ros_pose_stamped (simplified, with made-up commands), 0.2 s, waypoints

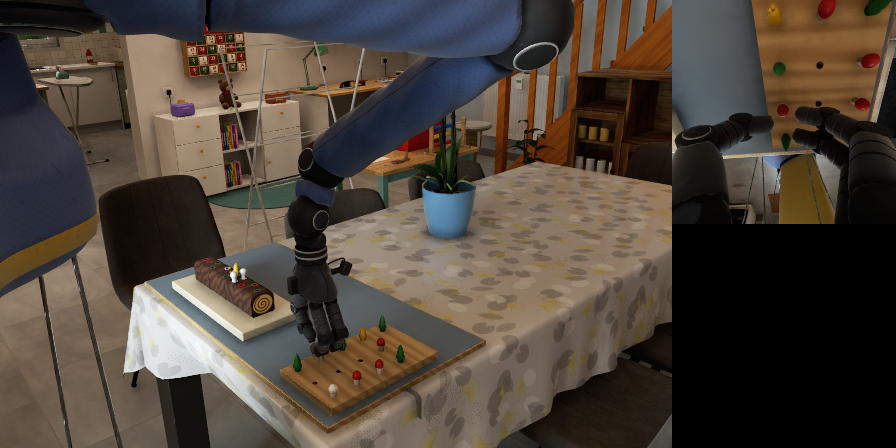R 514 -306 66, 0 0 -100, -62 -79 0, 23, tips 0 -24 159, 15 22 161, -15 22 160. Camera -399 -737 670, 87 36 -34, 37 -93 -4
pose: {position: {x: 0.5145, y: -0.3062, z: 0.0661}, orientation: {x: -0.945, y: 0.326, z: -0.001, w: 0.001}}
gripper: {position: 0.0231}
thumb: {thumb_x: 0.0000, thumb_y: -0.0237, thumb_z: 0.1587}
index: {index_x: 0.0152, index_y: 0.0220, index_z: 0.1606}
middle: {middle_x: -0.0152, middle_y: 0.0218, middle_z: 0.1600}

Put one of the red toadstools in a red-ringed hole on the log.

pose: {position: {x: 0.5154, y: -0.3059, z: 0.0427}, orientation: {x: -0.945, y: 0.326, z: -0.001, w: 0.002}}
gripper: {position: 0.0227}
index: {index_x: 0.0152, index_y: 0.0221, index_z: 0.1605}
middle: {middle_x: -0.0152, middle_y: 0.0220, middle_z: 0.1600}
